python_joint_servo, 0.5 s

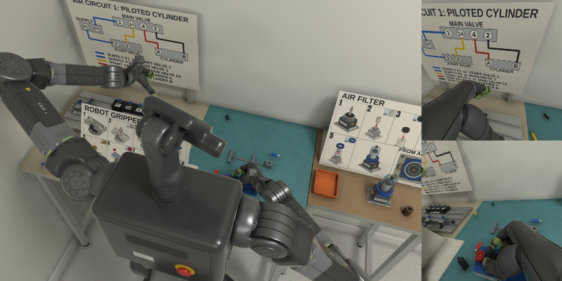R joints 4 47 -39 127 29 -39 72, 343 -70 99, -1 73 -68, 100 1 0, 5, tips 15 31 124, 16 60 126, 7 44 70, -10 40 62, -21 39 56. L joints -41 124 21 111 49 -24 125, 531 302 271, 29 -51 -81, -87 -50 0, 96, tips 15 12 123, 21 -106 124, 4 -106 125, -13 -107 122, -28 -104 102. Torso joints 380. Base. Camera -355 -198 1159, 61 19 -77, 30 -95 0
right.servo_j([0.068, 0.818, -0.673, 2.217, 0.501, -0.674, 1.257])
right.gripper.move(0.005)
right.move_thumb(0.015, 0.031, 0.124)
right.move_index(0.016, 0.060, 0.126)
right.move_middle(0.007, 0.044, 0.070)
right.move_ring(-0.010, 0.040, 0.062)
right.move_little(-0.021, 0.039, 0.056)
left.servo_j([-0.720, 2.162, 0.373, 1.934, 0.847, -0.411, 2.174])
left.gripper.move(0.096)
left.move_thumb(0.015, 0.012, 0.123)
left.move_index(0.021, -0.106, 0.124)
left.move_middle(0.004, -0.106, 0.125)
left.move_ring(-0.013, -0.107, 0.122)
left.move_little(-0.028, -0.104, 0.102)
torso.move(0.380)
base.move(0.000, 0.000, 0.000)

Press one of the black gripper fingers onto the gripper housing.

right.servo_j([0.070, 0.822, -0.669, 2.227, 0.504, -0.683, 1.261])
right.gripper.move(0.000)
right.move_thumb(0.016, 0.043, 0.121)
right.move_index(0.018, 0.047, 0.121)
right.move_middle(0.007, 0.044, 0.065)
right.move_ring(-0.010, 0.041, 0.058)
right.move_little(-0.021, 0.040, 0.053)
left.servo_j([-0.720, 2.161, 0.373, 1.935, 0.846, -0.412, 2.175])
